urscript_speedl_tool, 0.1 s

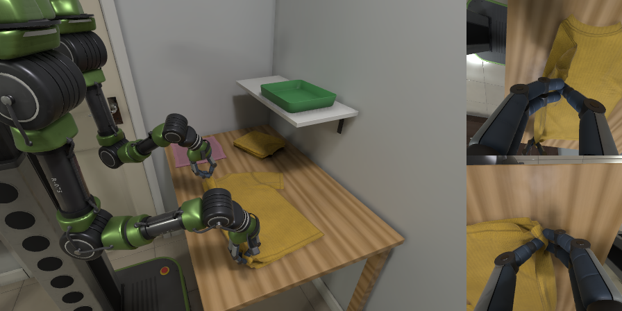R 13 637 463, 0 100 1, -91 0 -41, 0, tips 0 -7 145, 12 6 147, -12 5 147. L -134 559 755, 1 100 0, 88 -1 48, 0, tips 0 26 148, 12 19 133, -12 19 135. Base. Camera 1457, -2 52 85, 100 3 0

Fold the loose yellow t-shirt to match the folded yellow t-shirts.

speedl(in_tool([0.003, 0.023, -0.001, 0.00, 0.00, -0.06]), a=5) # right
rq_move(255) # right
set_thumb([0.000, 0.000, 0.000]) # right
set_index([0.000, 0.000, 0.000]) # right
set_middle([0.000, 0.000, 0.000]) # right
speedl(in_tool([0.005, -0.099, 0.013, 0.00, 0.00, 0.00]), a=5) # left
rq_move(255) # left
set_thumb([0.000, 0.000, 0.000]) # left
set_index([0.000, 0.000, 0.000]) # left
set_middle([0.000, 0.000, 0.000]) # left
set_base([0.000, 0.000, 0.00])
